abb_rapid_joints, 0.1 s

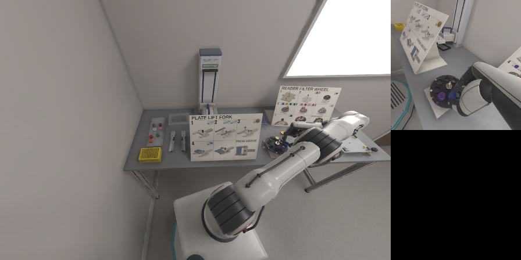R joints 79 66 41 -6 119 -134, 295 -587 79, -11 32 -94, 95 31 0, 9, tips 23 45 176, 22 85 178, 10 64 89, -14 61 79, -31 59 72. Torso joints 503. Base. Camera 14 129 767, 62 -20 -76, -31 -95 0
MoveAbsJ [79.0,65.9,41.3,-5.6,118.5,-134.0], vmax, fine, tool0;
g_MoveTo 8.7;
Set_thumb [22.5,44.6,176.3];
Set_index [22.0,85.3,178.5];
Set_middle [9.6,63.8,89.3];
Set_ring [-14.2,60.7,79.2];
Set_little [-31.2,59.3,71.9];
Set_torso [503.3];
Set_base [0.0,0.0,0.0];

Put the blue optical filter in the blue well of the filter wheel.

MoveAbsJ [78.9,65.4,42.1,-5.3,118.0,-133.8], vmax, fine, tool0;
g_MoveTo 0.0;
Set_thumb [23.6,53.9,174.2];
Set_index [23.6,75.5,175.9];
Set_middle [9.5,63.3,89.8];
Set_ring [-14.4,61.1,78.7];
Set_little [-30.6,59.3,71.9];
Set_base [0.1,0.1,0.0];
